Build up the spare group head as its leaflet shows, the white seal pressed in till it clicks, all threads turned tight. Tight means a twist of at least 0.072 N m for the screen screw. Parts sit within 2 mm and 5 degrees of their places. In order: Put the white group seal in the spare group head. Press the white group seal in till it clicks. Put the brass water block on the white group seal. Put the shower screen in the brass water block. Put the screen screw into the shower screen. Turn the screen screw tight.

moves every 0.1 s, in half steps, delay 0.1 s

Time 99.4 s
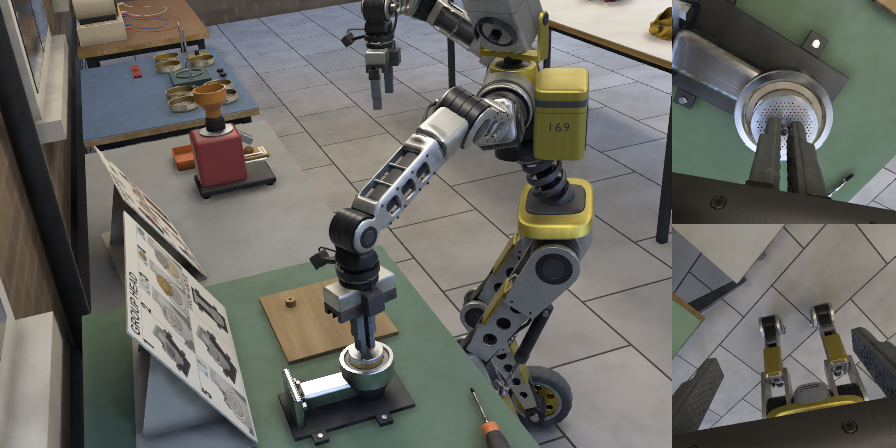C528 R518649691500600500529500596110e548606755 L496694508500600499592500539007e546615555

L501502502502610499500
L501502502502610499500
L501502502500610500500
L501502502500610500500
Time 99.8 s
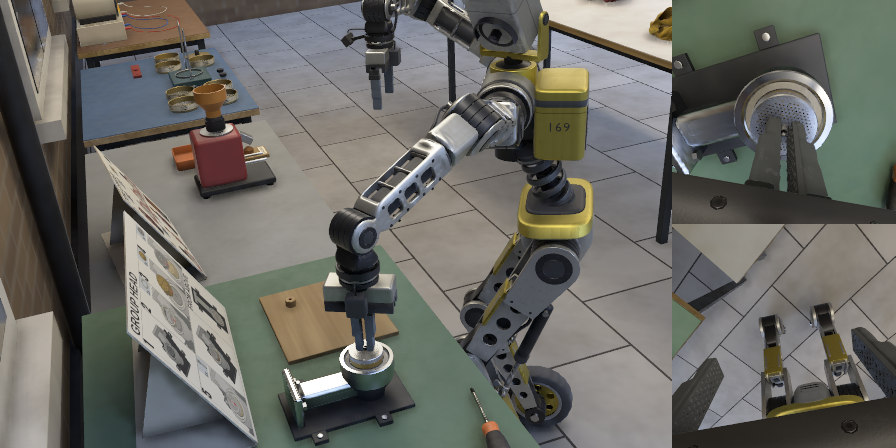C528 R518649691500600500529500596110e548606755 L496694508500600499591500460007e550618553

L501502502502610499500
L501502502502610499500
L501502502502610499500
L500502500500612500500
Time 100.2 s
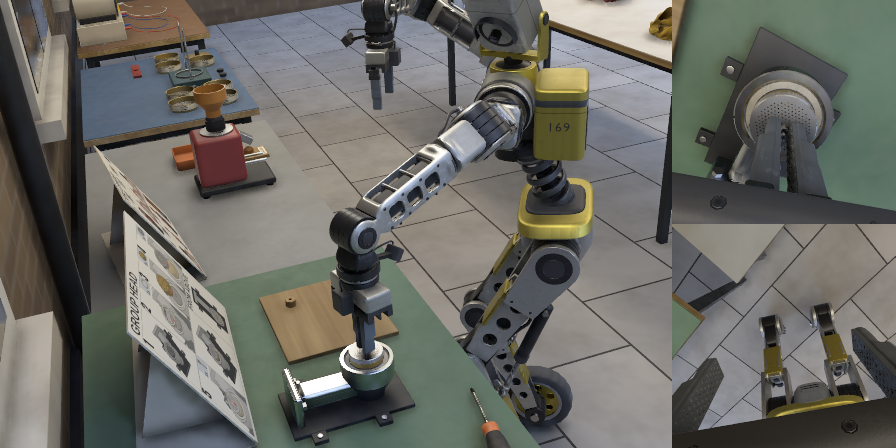C528 R518649691500600500529500596110e548606755 L496694508500600499543499410007e551620551

L500502500500612500500
L500502500500610500500
L500502500502610499500
L500502500502610499500
